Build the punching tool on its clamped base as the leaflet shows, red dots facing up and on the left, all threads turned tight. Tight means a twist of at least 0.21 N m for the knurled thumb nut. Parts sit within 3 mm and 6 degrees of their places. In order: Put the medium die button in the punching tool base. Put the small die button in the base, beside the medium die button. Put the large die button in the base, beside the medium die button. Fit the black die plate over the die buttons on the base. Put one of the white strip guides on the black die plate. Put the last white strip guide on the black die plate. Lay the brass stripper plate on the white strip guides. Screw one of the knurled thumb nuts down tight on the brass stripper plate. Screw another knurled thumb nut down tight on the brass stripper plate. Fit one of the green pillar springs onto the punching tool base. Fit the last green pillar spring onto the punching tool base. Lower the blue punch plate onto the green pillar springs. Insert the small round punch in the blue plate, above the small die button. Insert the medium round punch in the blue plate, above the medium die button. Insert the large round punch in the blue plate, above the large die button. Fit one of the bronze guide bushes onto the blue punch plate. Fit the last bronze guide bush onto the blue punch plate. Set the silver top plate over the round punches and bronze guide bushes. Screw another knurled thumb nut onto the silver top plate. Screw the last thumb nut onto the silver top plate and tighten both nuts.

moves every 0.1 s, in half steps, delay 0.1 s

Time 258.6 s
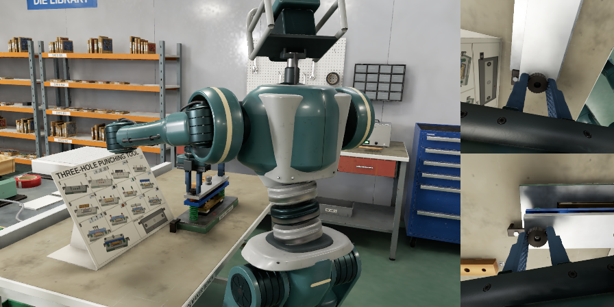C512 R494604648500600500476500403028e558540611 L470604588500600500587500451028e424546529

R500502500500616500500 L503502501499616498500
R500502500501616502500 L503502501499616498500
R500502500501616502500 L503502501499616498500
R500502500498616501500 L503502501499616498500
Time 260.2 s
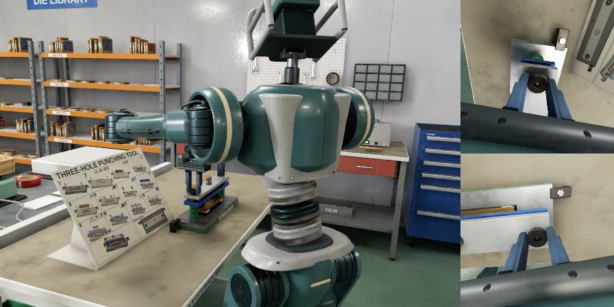C512 R494605648500600500524500597028e558542611 L470604589501600500411500546028e424539530

hold
R500502500500452500510 L502502499500454500510e501496502
R500502500500406500500 L502502499500408500500
R500502500500384500500 L498500501500386500500
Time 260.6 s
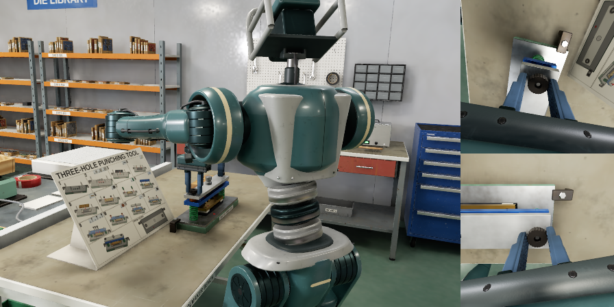C512 R494605648500600500504500600033e558542611 L471604589501600500404500527037e424539531

R500498500500384500500 L498498501500384500500
R500498500500386500500 L498500501500386500500
R500498500500386500500 L500500500500386500500
R501500502500384500500 L500500500500384500500
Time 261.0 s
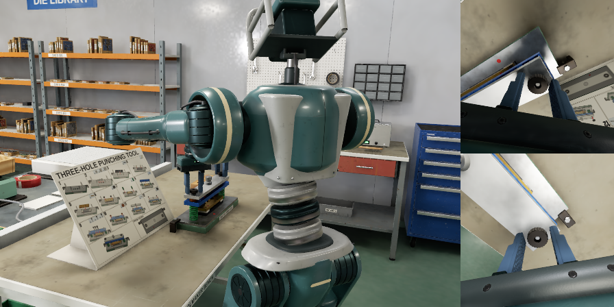C512 R494605648500600500428500570038e558542611 L471604589501600500415501447038e424540530

R500500500500384500500 L500500500500386500500
R500500500500384500500 L500500500500386500500
R500500500500382500500 L500500500498384501500
R500500500500384500500 L500500500500384500500
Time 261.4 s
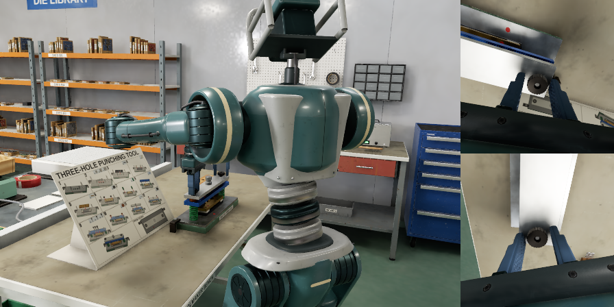C512 R494605648500600500400500493038e558541611 L471604589501600500482500402038e424543530

R498500501500384500500 L500500500501384502500e500500500
R498500501501384502500 L500500500501386502500
R500500500501384502500 L500500500500386500500
R503500501500384500500 L500500500500386500500
